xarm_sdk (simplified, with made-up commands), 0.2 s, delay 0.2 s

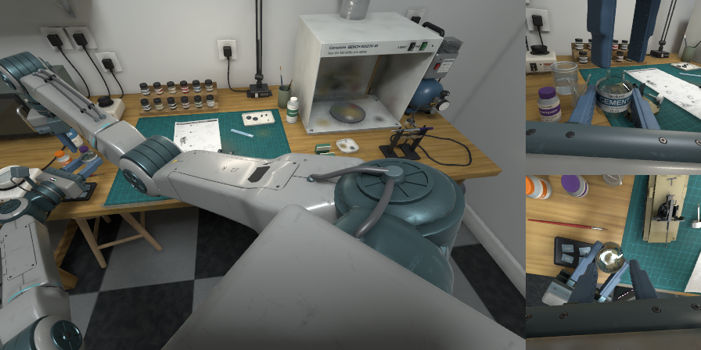R 810 -140 149, 2 -1 -100, -50 -86 0, 40. L 812 -133 95, 34 -94 -4, -94 -34 0, 41. Camera 105 -62 582, 41 -53 -75, -79 -61 0
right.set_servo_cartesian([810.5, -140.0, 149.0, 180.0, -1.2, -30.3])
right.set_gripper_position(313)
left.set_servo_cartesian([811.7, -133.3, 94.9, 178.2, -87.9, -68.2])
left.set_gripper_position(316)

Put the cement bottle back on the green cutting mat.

right.set_servo_cartesian([812.0, -136.3, 134.0, 180.2, 0.2, -30.4])
right.set_gripper_position(104)
left.set_servo_cartesian([811.5, -133.6, 95.1, 181.1, -87.9, -71.1])
left.set_gripper_position(240)
